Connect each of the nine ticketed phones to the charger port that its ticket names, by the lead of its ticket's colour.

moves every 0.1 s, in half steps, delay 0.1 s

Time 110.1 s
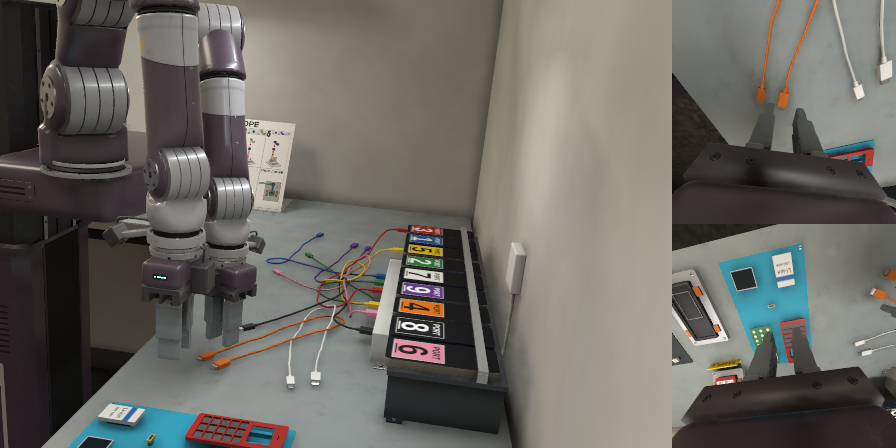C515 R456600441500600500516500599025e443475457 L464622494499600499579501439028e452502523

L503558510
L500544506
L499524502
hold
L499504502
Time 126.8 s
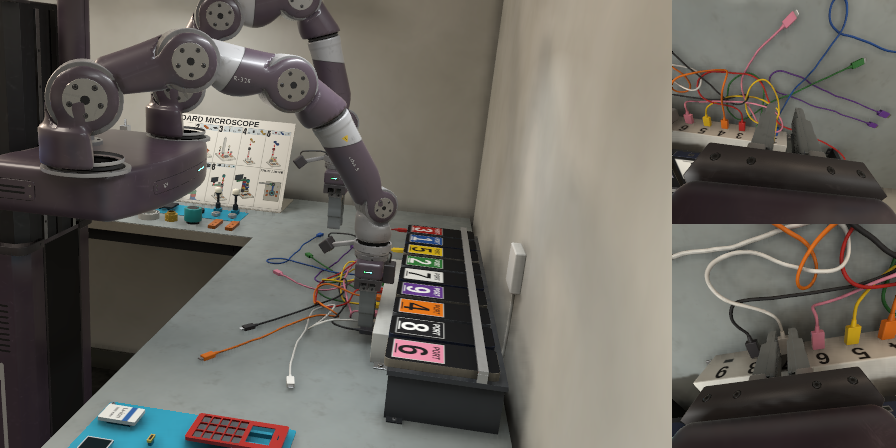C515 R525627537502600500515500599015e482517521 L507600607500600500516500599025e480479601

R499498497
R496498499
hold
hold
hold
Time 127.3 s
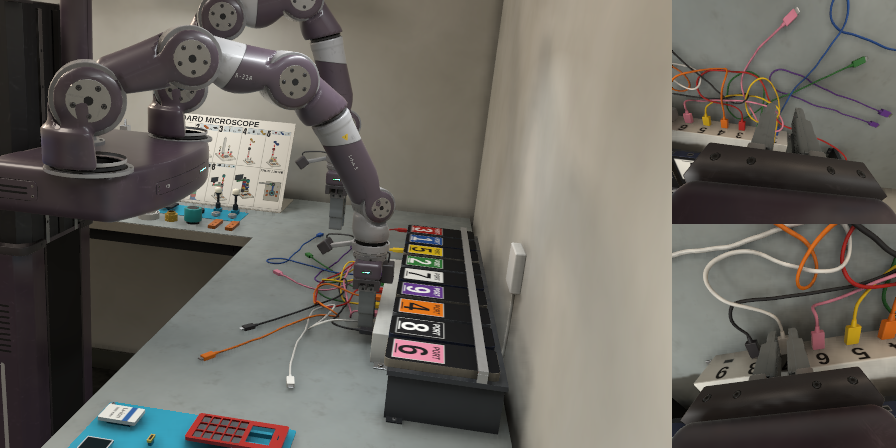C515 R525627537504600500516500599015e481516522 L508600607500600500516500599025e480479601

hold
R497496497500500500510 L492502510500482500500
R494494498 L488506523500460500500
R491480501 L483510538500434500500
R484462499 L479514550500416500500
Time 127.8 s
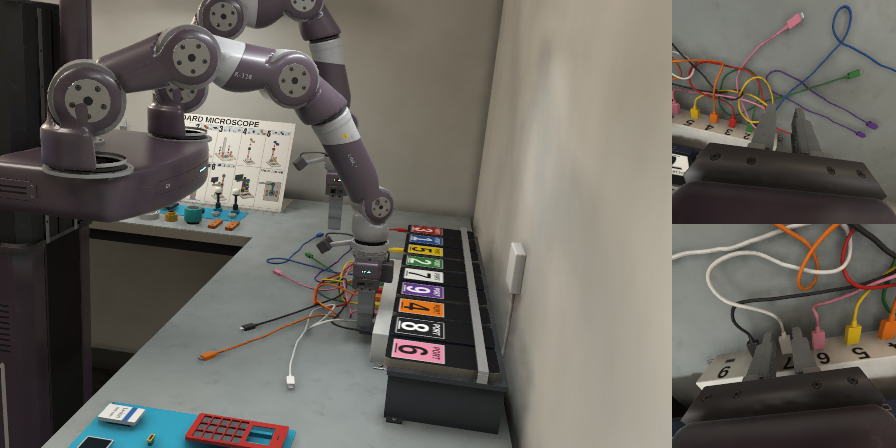C515 R525625536504600500516500599025e481514522 L506602611500600500489500599025e479480604

R469446479499500502500 L476516557500404500500
R456440455 L476516559501400498500
R446448429501500503500 L474516559503398499500
R442460410501500504500 L474516559502398501500
R442466404 L476516559500398500500
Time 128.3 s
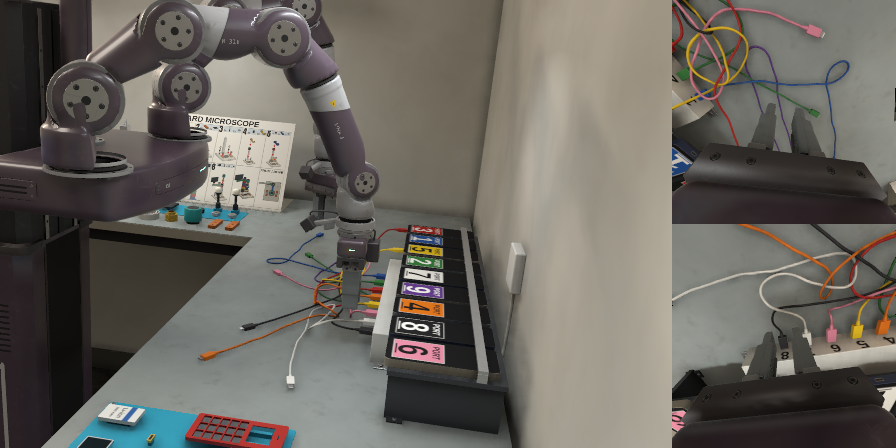C515 R514613524503600500515499599025e476496514 L500606627500600500416500554025e478483615

R443468402 L476516559500398500500
R443468402499502504500 L476516559500398500500
R443468402 L476516557500402500500
R443468402 L478522552503412499500
R445470407499500502500 L481528542503428499500
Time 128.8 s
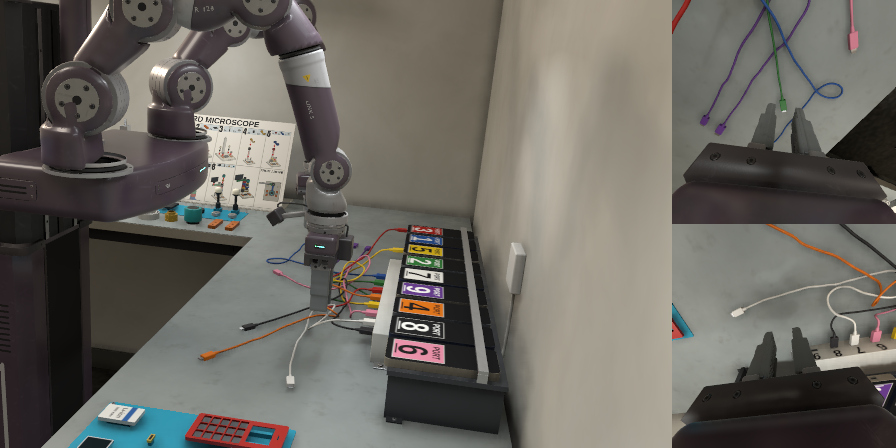C515 R500604499501600500516500599025e470484498 L494612641500600499405500469025e474489627

R450474417 L490530524502458501500
R458478431 L495530509502484501500
R471484450 L498518499
R480490466 L499506497
R487494481
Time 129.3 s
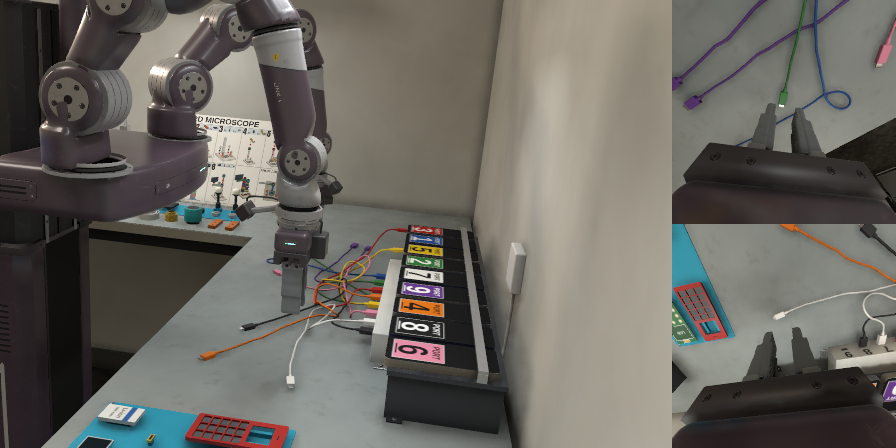C515 R491600484500600500516500599025e464478488 L492618645500600500413500451025e475494630

L498498499
hold
hold
hold
L502520494
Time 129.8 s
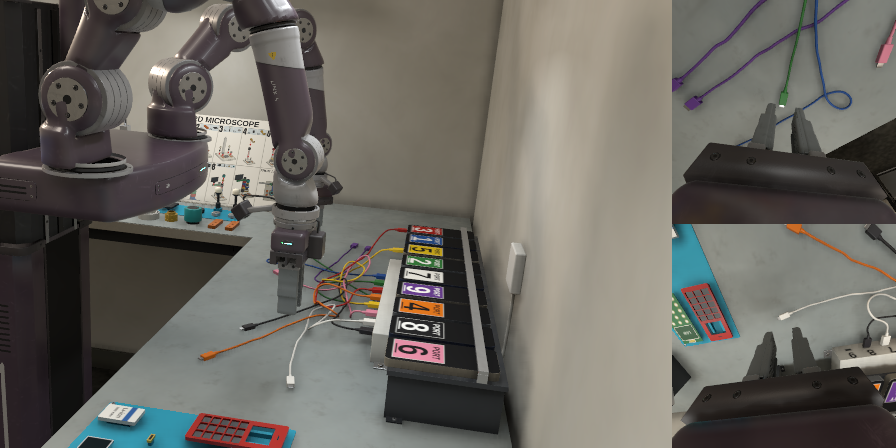C515 R491599483500600500516500599025e464478487 L492618645500600500412500452025e475494630

L505542491
L505556491500502500500
L504556495
L499542496
L497522497
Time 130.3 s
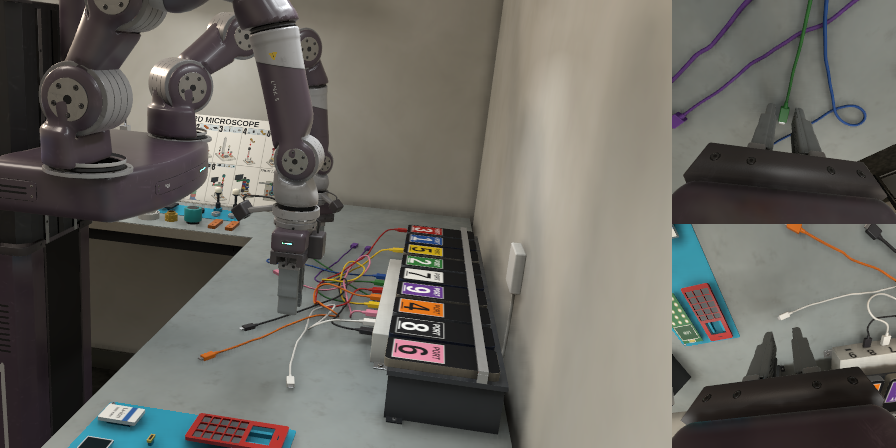C515 R491599483500600500516500599025e464478487 L494631643499600500412499452025e479506632

L498506499
L498500499
hold
hold
L498500499500500500475
hold
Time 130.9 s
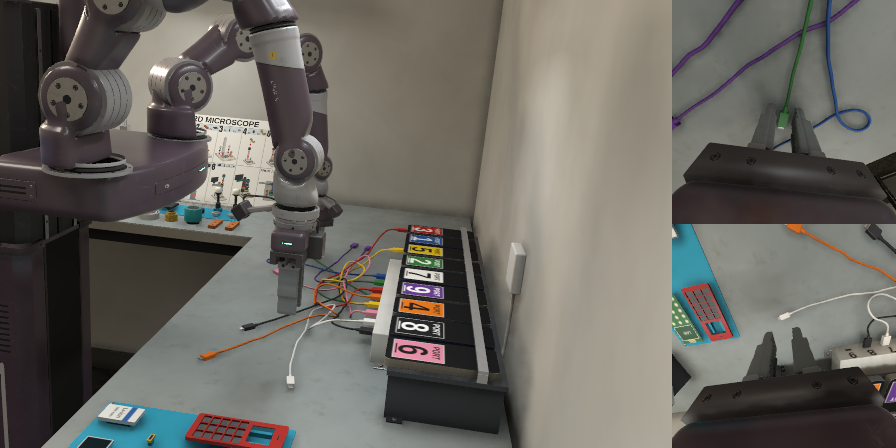C515 R491599483500600500516500599025e464478487 L493631643499600500412499452018e480506632

hold
hold
L498490499
L498470499501504498500
L498438499501510498500
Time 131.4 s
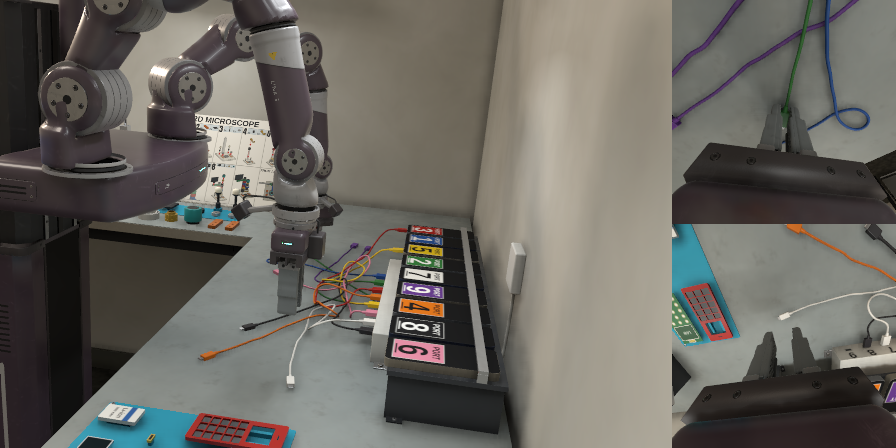C515 R491599483500600500516500599025e464478487 L494629643500600500412500453012e479504632

L499408497500516500500
L505396487499526502500
L515404467499544502500
L531432441499564502500
L544466416499584502500
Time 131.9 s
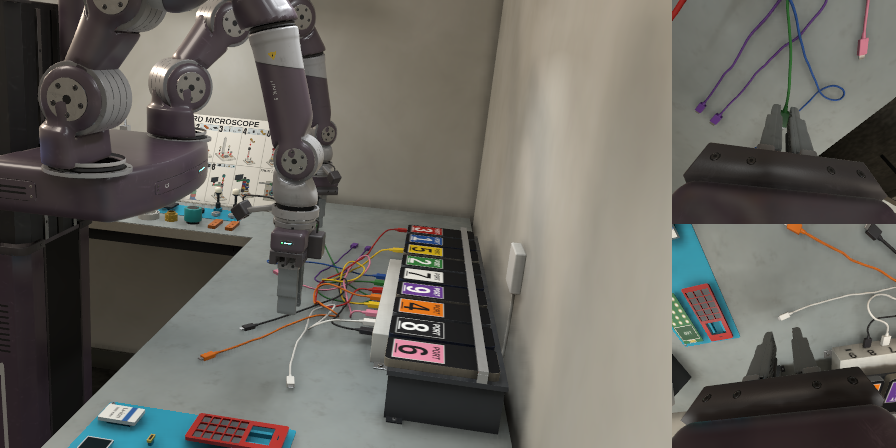C515 R491599483500600500516500599025e464478487 L497607637500600501401500483012e475485622

L552490397499594502500
L556498392498598499500
L556498392498600499500
L555498394498600499500
L556498392498600499500
